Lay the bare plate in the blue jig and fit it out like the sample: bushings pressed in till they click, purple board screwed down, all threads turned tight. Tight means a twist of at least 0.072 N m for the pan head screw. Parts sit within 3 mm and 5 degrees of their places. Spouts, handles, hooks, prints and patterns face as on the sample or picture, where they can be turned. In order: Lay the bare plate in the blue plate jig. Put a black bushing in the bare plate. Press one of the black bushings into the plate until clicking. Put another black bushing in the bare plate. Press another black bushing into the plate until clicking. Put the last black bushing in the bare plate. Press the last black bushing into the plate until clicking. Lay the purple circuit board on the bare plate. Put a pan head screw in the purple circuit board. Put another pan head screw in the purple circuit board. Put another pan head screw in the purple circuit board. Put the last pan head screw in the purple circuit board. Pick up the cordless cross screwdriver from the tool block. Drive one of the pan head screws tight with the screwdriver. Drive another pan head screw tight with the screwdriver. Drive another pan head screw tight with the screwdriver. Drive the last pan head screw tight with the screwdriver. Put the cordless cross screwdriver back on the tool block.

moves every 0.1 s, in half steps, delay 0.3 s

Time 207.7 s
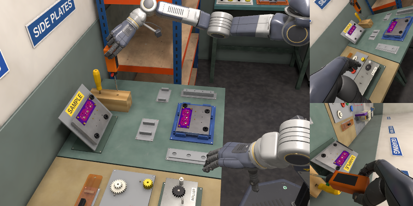C540 R440648509428568512481497402036t516521624i524572625m507573626r489543556l478542551e553633528 L537658362500600500576500435096t515512623i521394624m504394625r487393622l472396602e596670344

hold
hold
hold
hold
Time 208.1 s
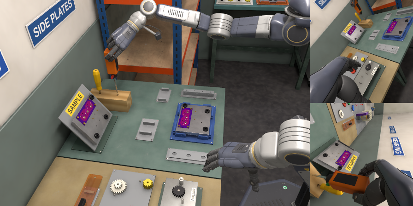C540 R440651509428568512481497402036t516521624i524572625m507573626r489543556l478542551e553634528 L537658362500600500576500435096t515512623i521394624m504394625r487393622l472396602e596670344

R505494496
hold
hold
R506496498
R506496498500498500500
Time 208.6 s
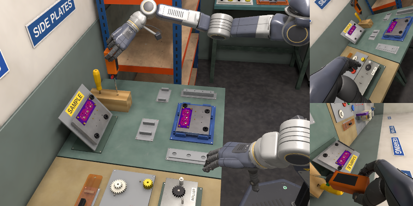C540 R440651508428568512481497402036t516521624i524572625m507573626r489543556l478542551e553634528 L537658362500600500576500435096t515512623i521394624m504394625r487393622l472396602e596670344

hold
R504498499500502500500
R504504499
R504508501501502502500
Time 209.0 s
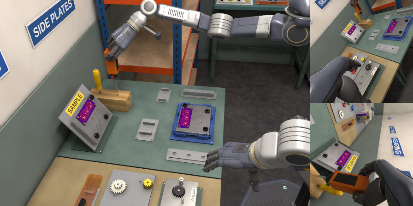C540 R440651508428568512481497402036t516521624i524572625m507573626r489543556l478542551e553634528 L537658362500600500576500435096t515512623i521394624m504394625r487393622l472396602e596670344

R504510501501502502500
R504512499
R504514499
R504522499
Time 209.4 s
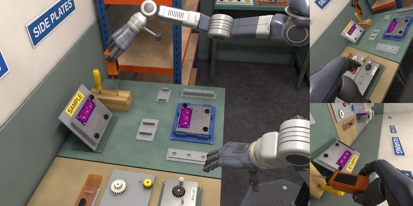C540 R440652508428568513480497402036t516521624i524572625m507573626r489543556l478542551e554635528 L537658362500600500576500435096t515512623i521394624m504394625r487393622l472396602e596670344

R504532499
R504540499
R504544499
R504536499
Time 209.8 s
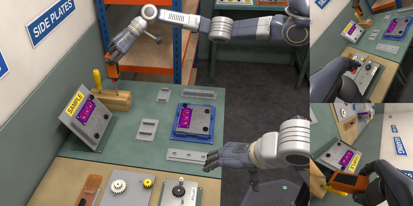C540 R440658509428568514479498402036t516521624i524572625m507573626r489543556l478542551e555639527 L537658362500600500576500435096t515512623i521394624m504394625r487393622l472396602e596670344

R504526499
R504516499
R506510498
R506502498
